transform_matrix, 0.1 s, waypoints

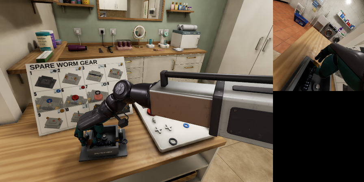R 285 649 895, -3 13 -99, -26 96 14, 22, tips 15 29 122, 24 66 123, 7 66 123, -8 31 78, -18 32 70. Base. Camera -37 476 1297, 87 3 -50, 6 -100 4
matrix: -0.965 -0.260 -0.032 0.285 -0.262 0.956 0.134 0.649 -0.004 0.138 -0.990 0.895; gripper: 0.022; thumb: 0.015 0.029 0.122; index: 0.024 0.066 0.123; middle: 0.007 0.066 0.123; ring: -0.008 0.031 0.078; little: -0.018 0.032 0.070
base: 0.000 0.000 0.000

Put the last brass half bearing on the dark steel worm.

matrix: -0.965 -0.260 -0.032 0.286 -0.262 0.956 0.134 0.650 -0.004 0.138 -0.990 0.904; thumb: 0.015 0.028 0.122; index: 0.024 0.067 0.123; middle: 0.007 0.067 0.123; ring: -0.008 0.031 0.077; little: -0.018 0.032 0.071
